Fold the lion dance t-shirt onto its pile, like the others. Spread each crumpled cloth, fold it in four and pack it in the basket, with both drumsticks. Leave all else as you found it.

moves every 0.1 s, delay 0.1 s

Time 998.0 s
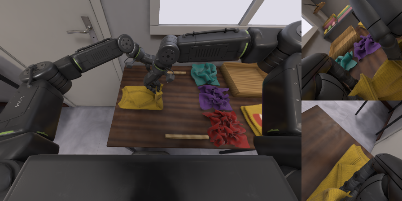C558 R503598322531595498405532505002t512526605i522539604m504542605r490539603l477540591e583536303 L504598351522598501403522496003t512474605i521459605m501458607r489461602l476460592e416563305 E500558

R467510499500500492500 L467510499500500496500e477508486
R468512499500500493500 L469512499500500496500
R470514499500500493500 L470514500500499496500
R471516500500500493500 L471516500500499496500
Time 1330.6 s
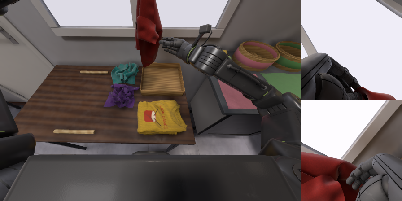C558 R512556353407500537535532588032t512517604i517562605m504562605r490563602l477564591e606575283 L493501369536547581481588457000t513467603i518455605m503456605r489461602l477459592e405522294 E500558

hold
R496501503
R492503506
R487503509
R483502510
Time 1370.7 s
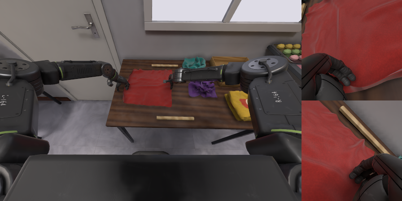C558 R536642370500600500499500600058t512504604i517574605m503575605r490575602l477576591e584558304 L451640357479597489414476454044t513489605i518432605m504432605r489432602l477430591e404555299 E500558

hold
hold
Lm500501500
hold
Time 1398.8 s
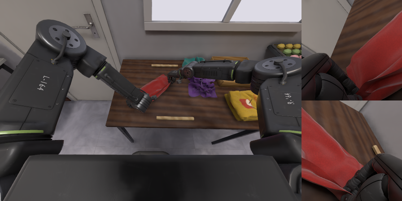C558 R534636370498600503434496575000t513530604i517542605m503543606r489538602l476540592e590556301 L476636325498600503562503422000t512470604i514458605m503458605r489461602l477461592e441540311 E500558

R481470521506500505500 L482469521506500505500
R479468523506500505500 L480468523506500505500e488473492
R478467524506500505500 L479467525506500505500
R478467525507500505500 L478468525506500505500
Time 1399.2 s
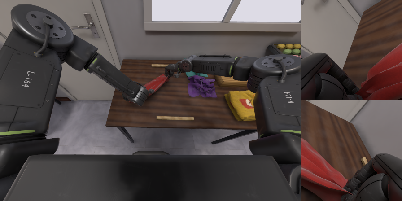C558 R528627377492599509434489575000t513530604i517542605m503543606r489538602l476540592e588555302 L471627332493599509562511422000t512470604i514458605m503458605r489461602l477461592e437533309 E500558

R478468524507500505500 L479468525507500505500
R479470523507500505500e483498508 L479470524507500505500e494476491
R481472522507500505500 L481473522507500505500e499477491
R483476519507500505500 L483476520507500505500e506477492
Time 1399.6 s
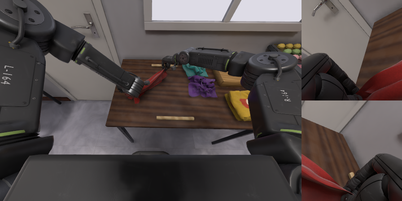C558 R522618384488598514435481574000t513530604i517542605m503543606r489538602l476540592e584554304 L465618339488598514561518423000t512470604i514458605m503458605r489461602l477461592e433525306 E500558

R486480516506500505500 L486481516506500505500e506483494
R490487510 L490486511
R495492505503501502500
hold
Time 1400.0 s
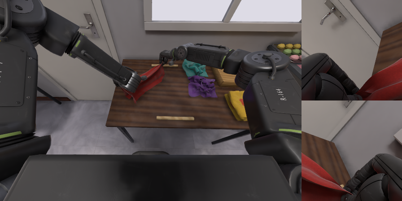C558 R517612390483596520436473572000t513531604i517542605m503543606r489538602l476540592e580555306 L460612345483596521560527424000t512470604i514458605m503458605r489461602l477461592e434519304 E500558

hold
hold
hold
hold
hold
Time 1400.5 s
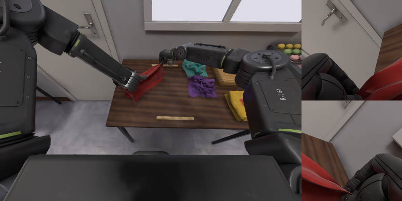C558 R517611391483596522437472572000t513531604i517542605m503543606r489538602l476540592e580554306 L460611345483596521559527424000t512470604i514458605m503458605r489461602l477461592e434518304 E500558

hold
R497493501501500501500 L498493501501502501500
R495487504502500501500 L496486504501504503500
R492481508503500502500 L493479507502506504500
R489478511504500503500 L490475511503507505500
R487478514504500503500 L487474514503506505500
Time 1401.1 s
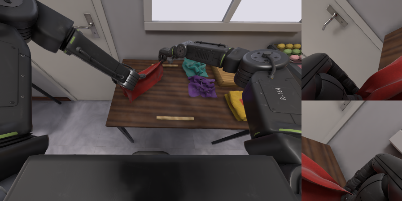C558 R516608393482595523437470572000t513531604i517542605m503543606r489538602l476540592e579554306 L459608347481596523556530422000t512470604i514458605m503458605r489461602l477461592e433516303 E500558

R485481517504500503500 L485475517503505504500
R483485519504500503500 L483478519503503504500
R482490520504500503500 L482482520503501503500
R483493519 L482486520503500503500e486501496
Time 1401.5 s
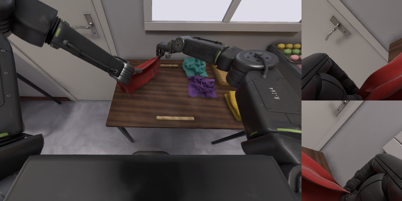C558 R511603398478594527438466570000t513531604i517542605m503543606r489538602l476540592e574555308 L454600352478594527550534421000t512470604i514458605m503458606r489461602l477461592e430512300 E500558

R484496517502500502500 L484489518503500502500e486504498
R489497511 L489493512
hold
hold
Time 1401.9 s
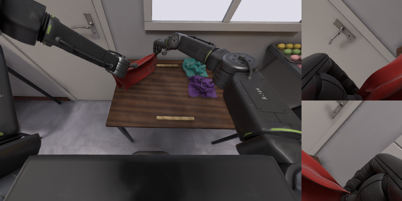C558 R507601404477593528438463570000t513531604i517542605m503543606r489538602l476540592e566559309 L450597358477593529549537421000t512470604i514458605m503458606r489461602l477461592e426512298 E500558

hold
R500499498501500500500
R500499498
hold
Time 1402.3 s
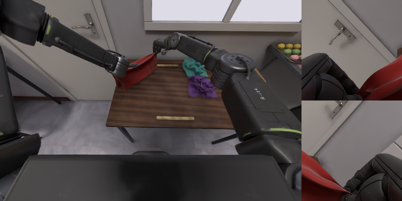C558 R507601404476593529439463570000t513531604i517542605m503543606r489538602l476540592e564559310 L450597358476593530549538422000t512470604i514458605m503458606r489461602l477461592e425512298 E500558

hold
L500499499
hold
hold
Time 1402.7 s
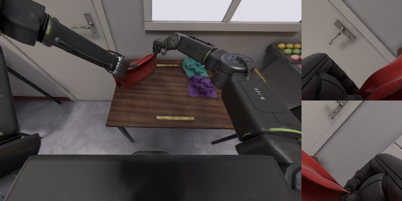C558 R507601404477593529438463569000t513531604i517542605m503543606r489538602l476540592e564559310 L450597358476593530549538422000t512470604i514458605m503458606r489461602l477461592e425512298 E500558

hold
hold
hold
hold
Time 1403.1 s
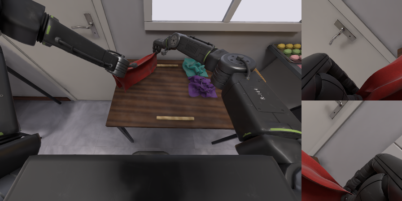C558 R507601404477593529438463569000t513531604i517542605m503543606r489538602l476540592e564559310 L450597358476593530549538422000t512470604i514458605m503458606r489461602l477461592e425512298 E500558

hold
hold
hold
hold
hold
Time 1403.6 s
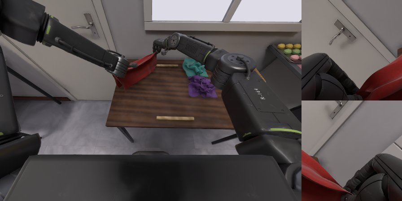C558 R507601404477593529438463569000t513531604i517542605m503543606r489538602l476540592e564559310 L450597358476593530549538422000t512470604i514458605m503458606r489461602l477461592e425512298 E500558

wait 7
R500505498 L500505499
R500511498 L500512499
R500517498 L500518500
R501519498501500500500 L500519499
